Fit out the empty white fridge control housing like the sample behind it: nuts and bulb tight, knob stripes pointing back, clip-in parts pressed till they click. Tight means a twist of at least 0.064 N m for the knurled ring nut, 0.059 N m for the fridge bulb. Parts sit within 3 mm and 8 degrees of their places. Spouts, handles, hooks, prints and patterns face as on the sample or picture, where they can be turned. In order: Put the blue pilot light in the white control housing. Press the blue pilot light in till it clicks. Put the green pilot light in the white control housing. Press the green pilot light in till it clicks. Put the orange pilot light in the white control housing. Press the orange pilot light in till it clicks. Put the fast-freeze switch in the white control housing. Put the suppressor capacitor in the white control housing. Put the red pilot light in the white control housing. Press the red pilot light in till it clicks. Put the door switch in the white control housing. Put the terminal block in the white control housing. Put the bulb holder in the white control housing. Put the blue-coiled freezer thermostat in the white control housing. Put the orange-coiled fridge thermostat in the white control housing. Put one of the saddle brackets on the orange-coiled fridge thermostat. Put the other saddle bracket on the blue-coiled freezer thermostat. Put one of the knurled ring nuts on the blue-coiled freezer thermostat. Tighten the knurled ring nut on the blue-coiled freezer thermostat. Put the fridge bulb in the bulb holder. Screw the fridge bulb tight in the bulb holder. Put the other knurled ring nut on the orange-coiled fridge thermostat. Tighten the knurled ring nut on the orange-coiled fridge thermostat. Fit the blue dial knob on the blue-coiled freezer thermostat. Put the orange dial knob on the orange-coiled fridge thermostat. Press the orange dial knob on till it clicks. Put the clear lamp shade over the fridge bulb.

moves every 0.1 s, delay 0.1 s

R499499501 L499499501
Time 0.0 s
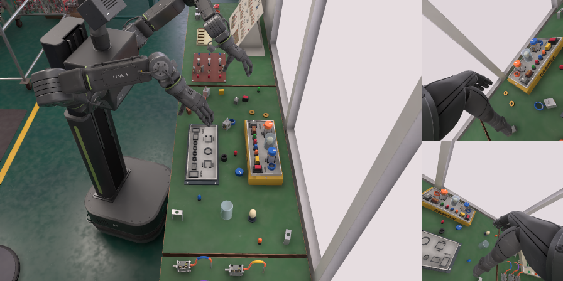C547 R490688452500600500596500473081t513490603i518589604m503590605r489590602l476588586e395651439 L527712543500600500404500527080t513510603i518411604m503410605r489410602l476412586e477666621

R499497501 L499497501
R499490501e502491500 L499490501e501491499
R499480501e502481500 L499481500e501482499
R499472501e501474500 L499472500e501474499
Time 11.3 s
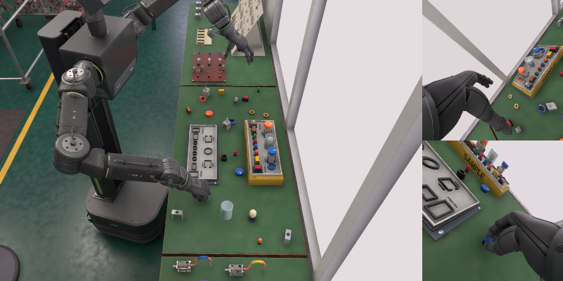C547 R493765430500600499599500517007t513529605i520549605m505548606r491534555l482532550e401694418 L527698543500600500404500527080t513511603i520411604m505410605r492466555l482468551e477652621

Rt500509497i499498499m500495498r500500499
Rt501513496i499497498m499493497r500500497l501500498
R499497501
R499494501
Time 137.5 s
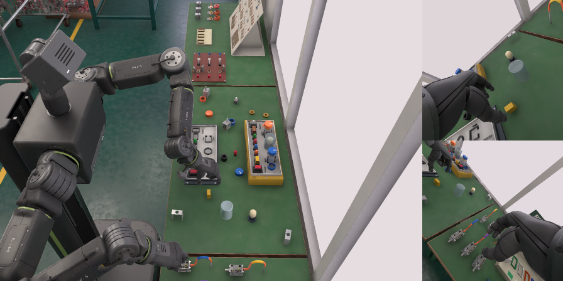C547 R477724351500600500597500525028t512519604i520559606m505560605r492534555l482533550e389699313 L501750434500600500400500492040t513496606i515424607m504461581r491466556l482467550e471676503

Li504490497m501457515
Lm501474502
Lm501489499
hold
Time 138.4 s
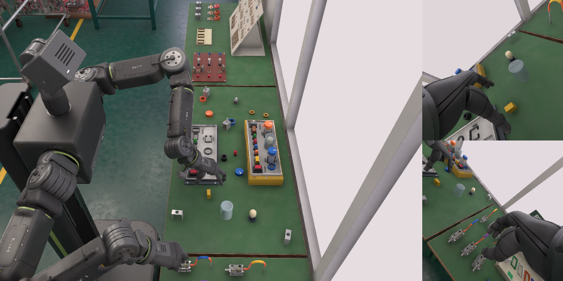C547 R477724351500600500597500525028t512519604i520559606m505560605r492534555l482533550e389699313 L501750434500600500400500492076t512505604i520418607m505414605r491466556l482467550e471676503

L499505501i500507499m500512500
L499506501t500497498i500510500m500512500
L499506501t500492500i500510500m500512500
L498507501t500489500i500511500m500512500
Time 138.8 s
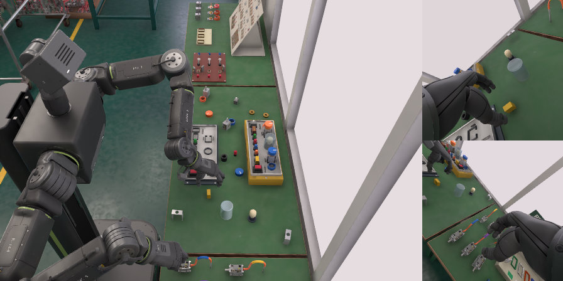C547 R477724351500600500597500525028t512519604i520559606m505560605r492534555l482533550e389699313 L501752434500600500400500492054t513496605i520429606m505430605r491466556l482467550e472677502

L498506501t500489500i500505500m500505500
L499506501t500490500i500506500m500504500
L499505501t500499499i500504499m500503499
L499504501t500500499i500502500m500502500
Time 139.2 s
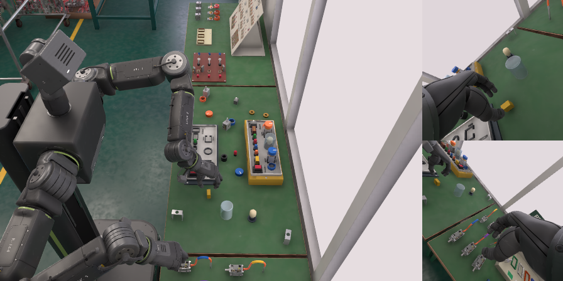C547 R477724351500600500597500525028t512519604i520559606m505560605r492534555l482533550e389699313 L501755434500600500400500492032t513484605i520438606m505440606r491466556l482467550e472679502

L499504501t500499500i500501500
L499503501t500493500i500503500m500502500r500500499
L499503501t500497500i500501500m500499500r501500500
Lm500499500r501500500
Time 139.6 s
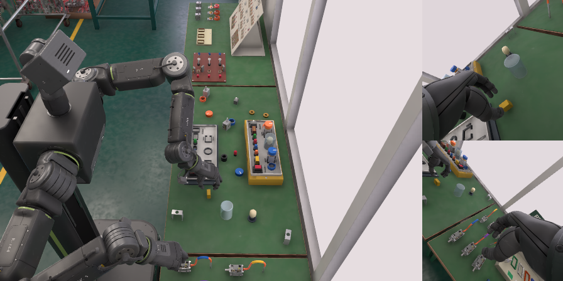C547 R477724351500600500597500525028t512519604i520559606m505560605r492534555l482533550e389699313 L501756434500600500400500492027t513481604i520441605m505442605r491466555l482467550e472680502

Lt500501500m500499500r500500501
Lr499500500
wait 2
L499505502
L498512502499501500500
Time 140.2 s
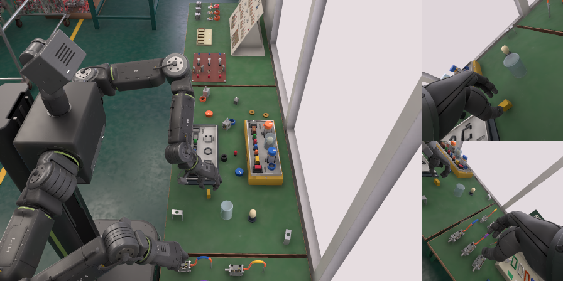C547 R477724351500600500597500525028t512519604i520559606m505560605r492534555l482533550e389699313 L501757434500600500400500492026t512480604i520442605m505441605r491466556l482467550e472681502

L498517502e501508497
L499518502e501509497
L499515501
L499511501
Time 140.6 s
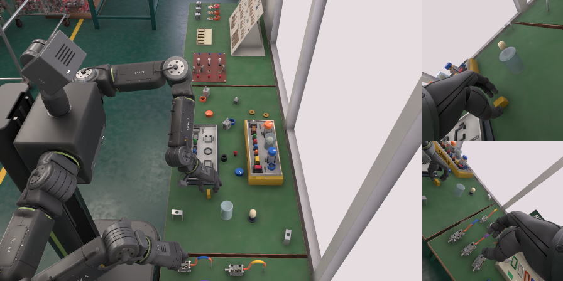C547 R477724351500600500597500525028t512519604i520559606m505560605r492534555l482533550e389699313 L501763435500600500400500493026t512480604i520442605m505441605r491466556l482467550e473683501

L499506501
hold
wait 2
Lt500495500i500505500m500505500
hold
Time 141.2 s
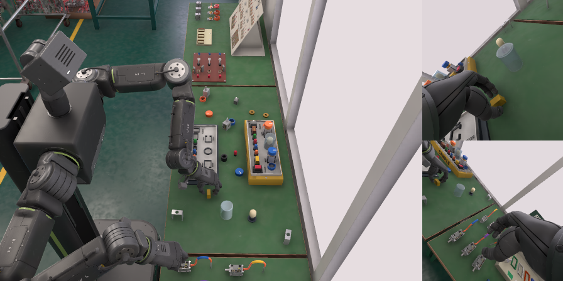C547 R477724351500600500597500525028t512519604i520559606m505560605r492534555l482533550e389699313 L501765435500600500400500493026t512480604i520442605m505441605r491466556l482467550e473685501

Li500506500m500505500
Lt500496500i500506500m500505500
Lt500497500i500506500m500505500
Lt500496500i500506500m500505500
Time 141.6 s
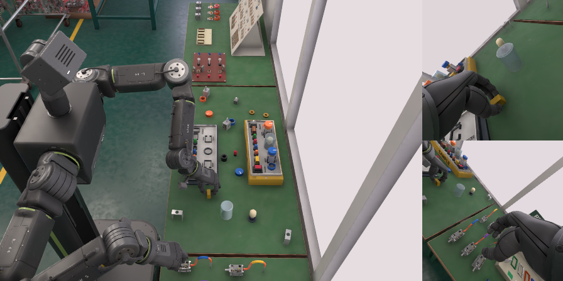C547 R477724351500600500597500525028t512519604i520559606m505560605r492534555l482533550e389699313 L501765435500600500400500493015t513475604i520448606m505447605r491466556l482467550e473685501

Lt500496500i500506500m500505500
Lt500501500i500501500
Lt501491497i499505498m500504498r500500499
Lt502481493i498508496m499507496r500500497l500500498
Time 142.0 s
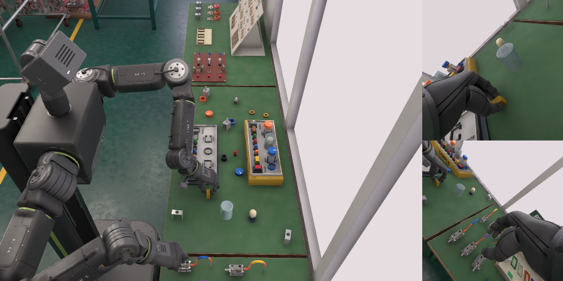C547 R477724351500600500597500525028t512519604i520559606m505560605r492534555l482533550e389699313 L501765435500600500400500493010t512474605i520453606m505452606r491466556l482467550e473685501

Lt503474489i498512494m499509494
hold
L499498501t503477491m500510495r500500498l501500498
L499495501i496512495m500511495r500500498
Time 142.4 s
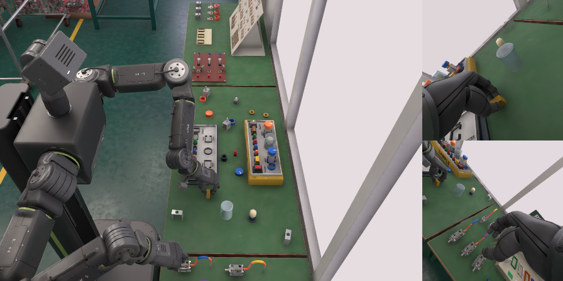C547 R477724351500600500597500525028t512519604i520559606m505560605r492534555l482533550e389699313 L501765435500600500400500493007t513472604i521453605m505452605r491466553l482467548e473685501

L499488501r500500498l501499498
L499481501
L499481501i498513495r500500498l500500498
L499487501
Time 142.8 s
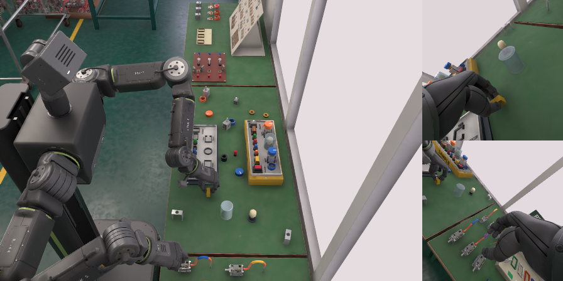C547 R477724351500600500597500525028t512519604i520559606m505560605r492534555l482533550e389699313 L501762435500600500400500493007t513472604i519453605m506452605r492466551l482466546e473683502

hold
Lr500499498l500499498
hold
hold
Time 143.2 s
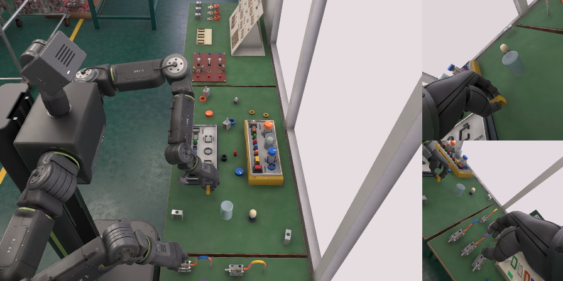C547 R477724351500600500597500525028t512519604i520559606m505560605r492534555l482533550e389699313 L501759435500600500400500493007t513472604i521453606m506452605r492466549l482466544e472682502

L498486502
L496472506e496480508
L492461517500501499500r500499499e491464517
L486459530e484450523
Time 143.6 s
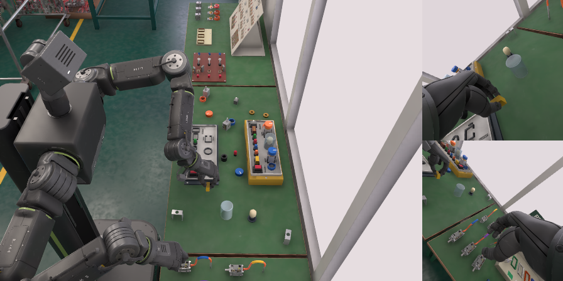C547 R477724351500600501597500525028t512519604i520559606m505560605r492534555l482533550e389699313 L501753436500600499400500493007t513472604i521453606m506452605r492466548l482465543e472679503

L480469544e479451532
L476482553501501501500e477465542
L474500557501501501500e480487547
L475514555e484505548
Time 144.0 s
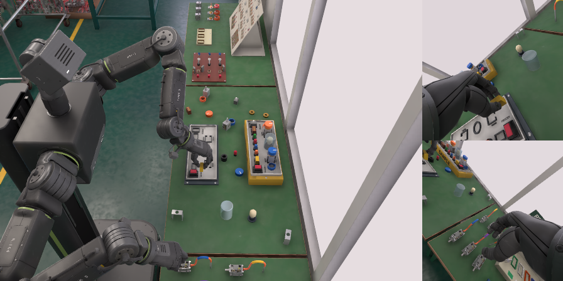C547 R476724351500600501597500525028t512519604i520559606m505560605r492534555l482533550e389699314 L494743451501600500400501495007t513472604i521453606m506452605r492465547l482465543e465663514

L479529544e493523539
L485539531500501501500e500530524
L491539518
L495531509
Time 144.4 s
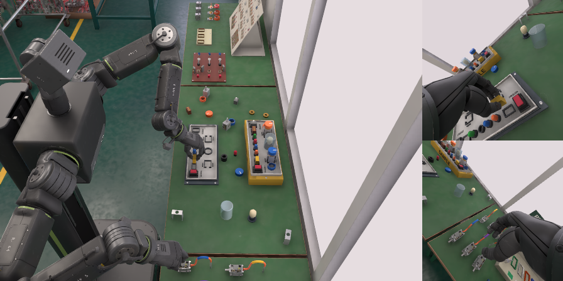C547 R477724351500600500597500525028t512519604i520559606m505560605r492534555l482533550e389699313 L487753465500600500400500496007t513472604i521453606m506452605r492465547l482465543e462669529

L497518503
L498508501
L499502501500500499500t504477490r500499500
L499500501
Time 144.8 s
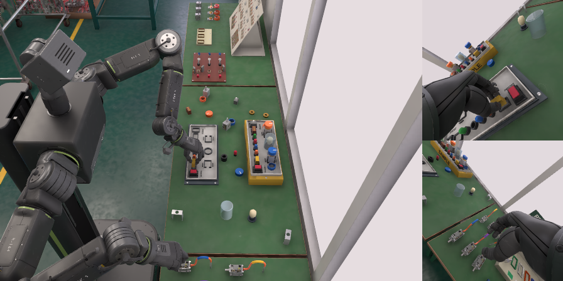C547 R477724351500600500597500525028t512519604i520559606m505560605r492534555l482533550e389699314 L487760467500600500400500496007t513472604i521453606m506452605r492465547l482465543e463675530

hold
hold
L500500500
L500501500
L500504500500500501500
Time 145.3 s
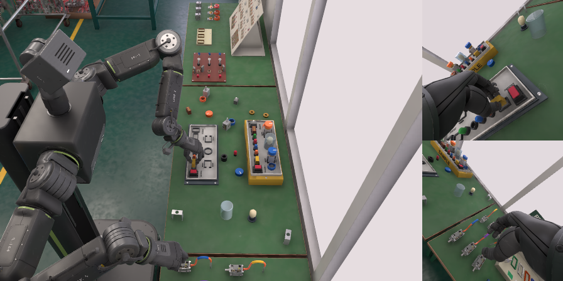C547 R477724351500600500597500525028t512519604i520559606m505560605r492534555l482533550e389699314 L487760467500600500400500496007t513472604i521453606m506452605r492464547l482465543e463675529

L499507501
L499508501
L499507501
L499507501
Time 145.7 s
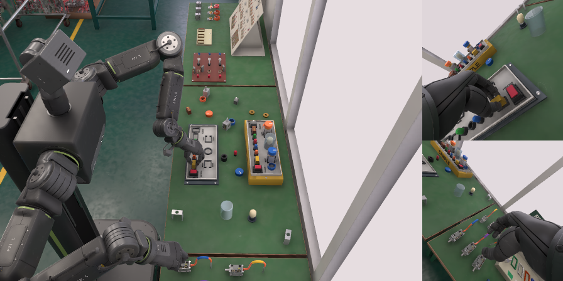C547 R477724351500600500597500525028t512519604i520559606m505560605r492534555l482533550e389699314 L487762466500600500400500496007t513472604i521453606m506452605r492464547l482465543e464676529

L499508501
L500507501
L500509501
hold
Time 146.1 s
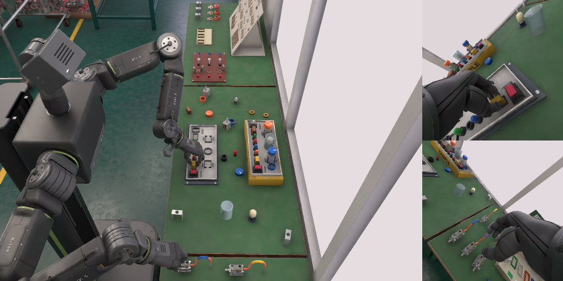C547 R476724351500600500597500525028t512519604i520559606m505560605r492534555l482533550e389699314 L487763466500600500400500496006t513472604i521454605m506453605r492464547l482465543e464677529

Lt502477491
L499508502
hold
hold
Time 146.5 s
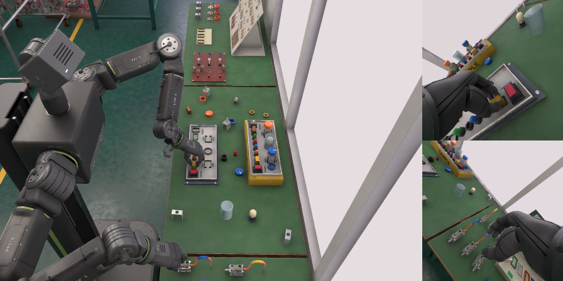C547 R476724351500600501597500525028t512519604i520559606m505560605r492534555l482533550e389698314 L487763466500600500400500496006t512472604i521454605m506453604r492464547l482465543e464678529

L499510502t504471486i496515493m499513493
L499512502t504469485m498514493
L499512502
hold
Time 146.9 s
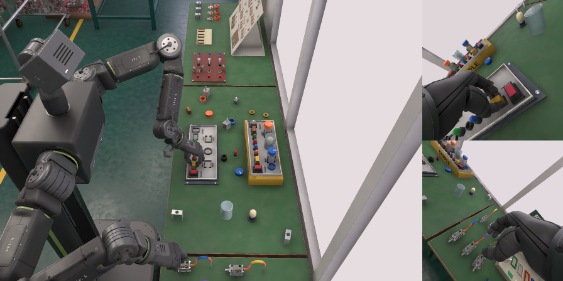C547 R476724351500600500597500525028t512519604i520559606m505560605r492534555l482533550e389698313 L487764466500600500400500496006t513473604i522455605m508453604r492464547l482465543e464678529

hold
Le501512501
L499511500e499526509
Le496539516
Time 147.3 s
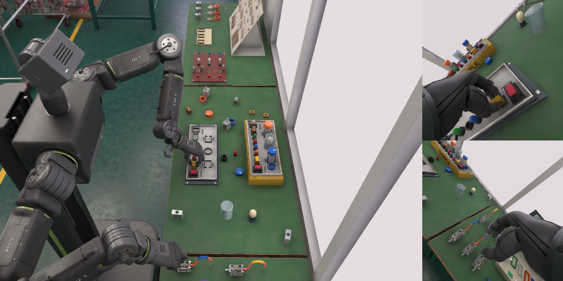C547 R476724351500600500597500525028t512519604i520559606m505560605r492534555l482533550e389699314 L487764466500600500400500496006t513473604i522455605m508454604r492464547l482465543e464679529

Le494546519
L499511501500500500500e491547518
Le492539512
hold
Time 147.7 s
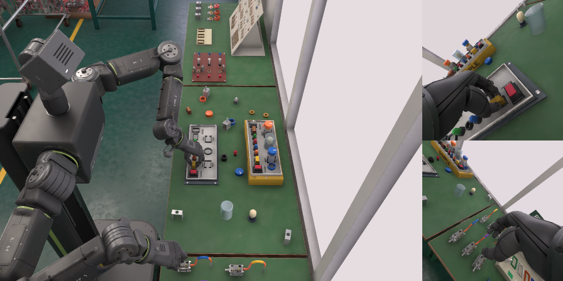C547 R476724351500600500597500525028t512519604i520559606m505560605r492534555l482533550e389699314 L487764466500600500400500496006t512473604i522455605m508454604r492464547l482465543e462691536

L499511501
hold
hold
L499505501t502483494i497507497m498507497e501500498
L499500501t500501500i500501500m500501500e502492498
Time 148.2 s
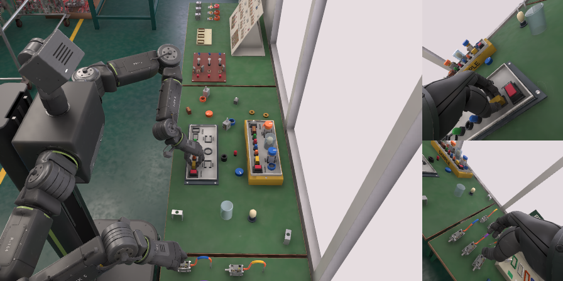C547 R476724351500600500597500525028t512519604i520559606m505560605r492534555l482533550e389698313 L487764466501600500400501495006t512473604i522455605m508453604r492464547l482465543e460696538

L499499501i500499500m500499500
Lt500501500i500498500m500499500
Lt500501500i500498500m500498500
L498497501t500501500i500497500m501497500
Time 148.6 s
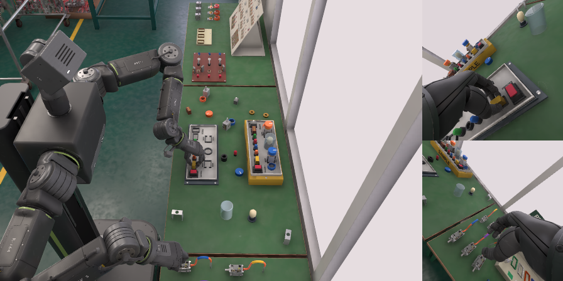C547 R477724351500600500597500525028t512519604i520559606m505560605r492534555l482533550e389699313 L487764467500600500400500496010t513476604i522453605m508452604r492464547l482465543e461693537

L500487501500502500500t500507500i500489500m501490500r500500501l500500502
L505477503500506500500t500506500m499490500r500502505l500501502
L519472509500514500500t500503500i499492500m498493501r500501504l500502505
L534473515500523500500i498497500l500501503
